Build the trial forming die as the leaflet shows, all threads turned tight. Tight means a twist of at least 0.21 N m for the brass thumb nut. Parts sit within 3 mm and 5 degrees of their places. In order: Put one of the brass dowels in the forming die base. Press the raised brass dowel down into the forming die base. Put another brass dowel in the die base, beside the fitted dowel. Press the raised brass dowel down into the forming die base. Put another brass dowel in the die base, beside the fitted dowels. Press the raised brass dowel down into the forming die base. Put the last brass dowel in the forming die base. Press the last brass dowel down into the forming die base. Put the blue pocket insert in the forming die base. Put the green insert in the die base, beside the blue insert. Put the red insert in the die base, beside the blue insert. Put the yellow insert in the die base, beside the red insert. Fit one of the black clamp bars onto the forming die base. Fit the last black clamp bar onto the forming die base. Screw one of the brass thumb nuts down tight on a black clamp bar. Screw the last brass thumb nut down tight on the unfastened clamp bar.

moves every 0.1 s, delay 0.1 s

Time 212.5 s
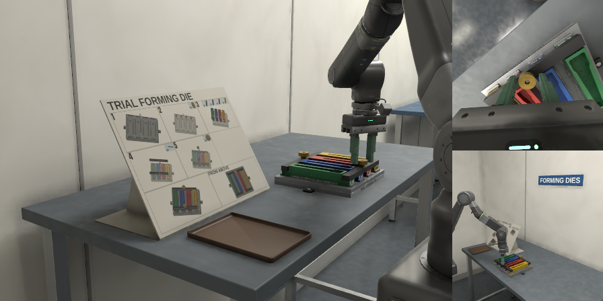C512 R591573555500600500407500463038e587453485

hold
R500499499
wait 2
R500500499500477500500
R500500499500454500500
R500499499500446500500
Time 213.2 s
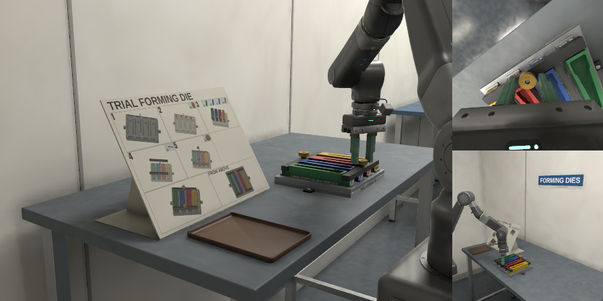C512 R591574555500600500418500442038e587454486

R500499498500446500500
R500499498500445500500
R500499499500445500500
R500499499500445500500
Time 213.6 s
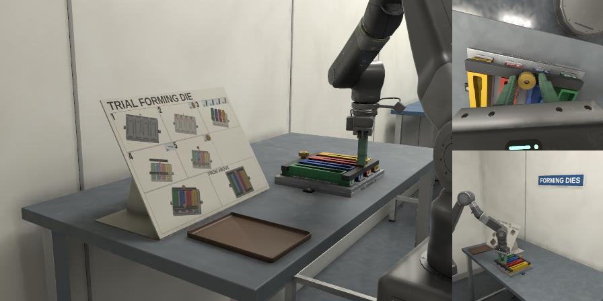C512 R591574555500600500486500401038e587454486

R500499499500445500500
R500499499500445500500
R500499499500445500500
R500499498500445500500
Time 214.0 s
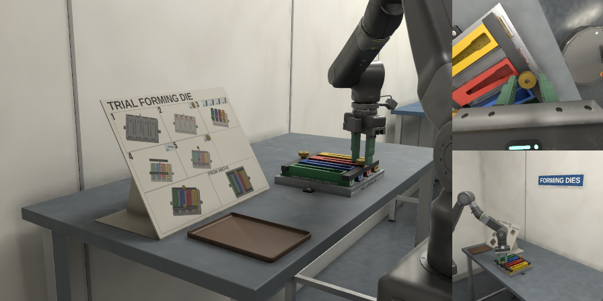C512 R591574555500600500563500422038e587454486

R500499498500445500500
R500499499500444500500
R500499499500444500500
R500499499500445500500
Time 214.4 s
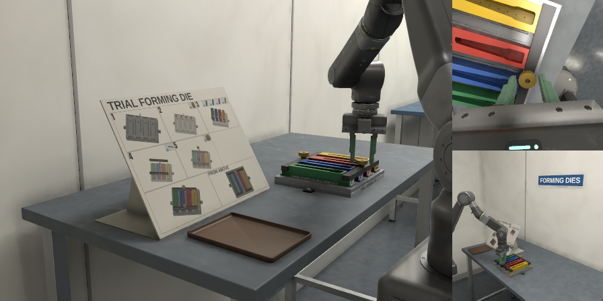C512 R591574555500600500600500494038e587454486

R500499499500445500500
R500499499501445500500
R500499498501445500500
R501499498500445499500
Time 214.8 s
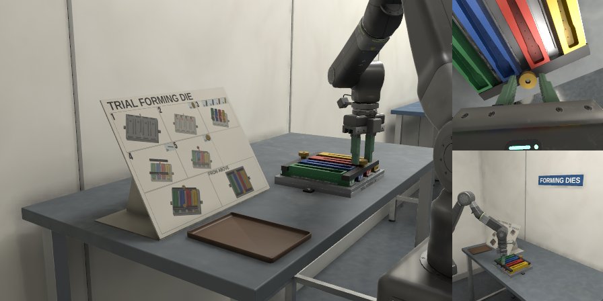C512 R591574555500600500573500569038e587454486

R501499499500449499462
R500499499500467500500
R500499499500486500500
hold
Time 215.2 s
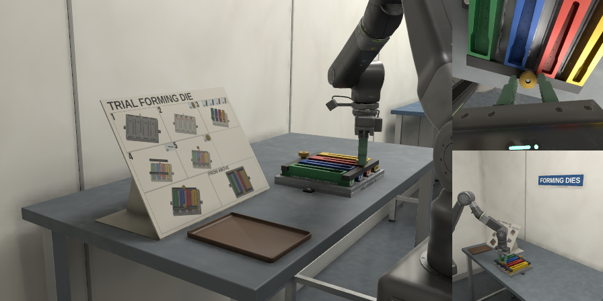C512 R591574556500600500523500597029e587454486

hold
hold
hold
R500499498500523500500
R500499498500545500500
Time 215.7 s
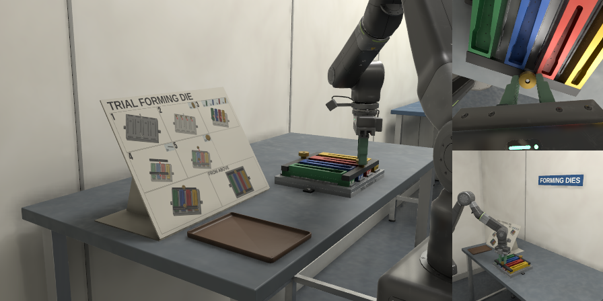C512 R591574556500600500523500597029e587454486

R500499498500554500500
R500499498500555500500
R500499498500555500500
R500499498500554500500
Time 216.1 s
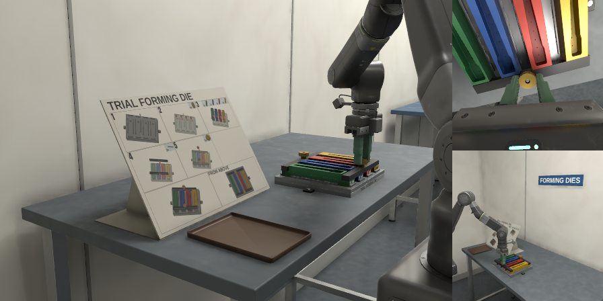C512 R591574555500600500586500551029e587454486

R500499498501554500500
R500499498501553500500
R500499498500541500500
R500499498500527500500
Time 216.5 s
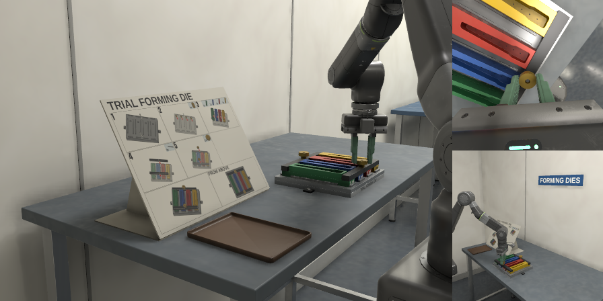C512 R591574555500600500597500476029e587454486

R500499498500521500500
R500499498500519500500
R500499498500514500500
R500499498500509500500
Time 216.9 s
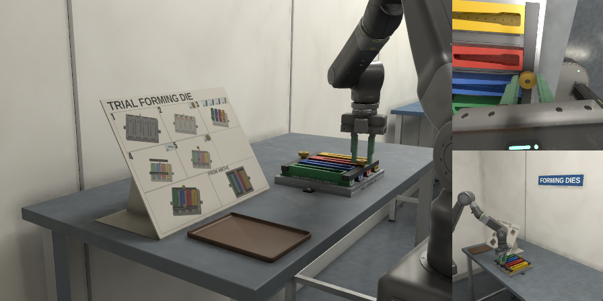C512 R591574555500600500585500448029e587454486

R500499498500507500500
R500499498500506500500
R500499498500506500500
R500499498500507500500
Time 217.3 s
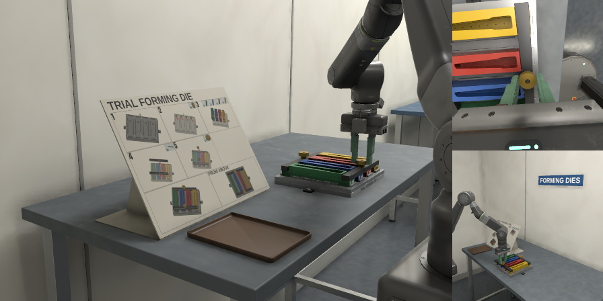C512 R591574555500600500580500440029e587454486

R500499498500507500500
R500499498500507500500
R500499498500507500500
R501499498500507500500
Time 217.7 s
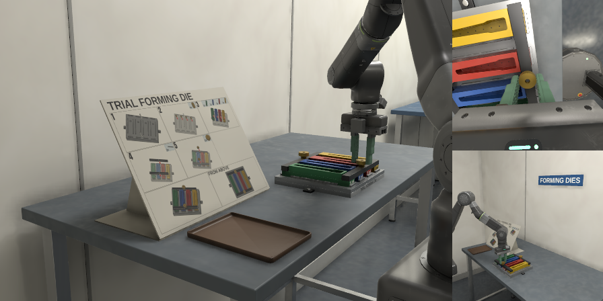C512 R591574555500600500574500433029e586454486

R501499499500507500500
R501499499500507500500
R501499499500507500500
R501499498500507500500
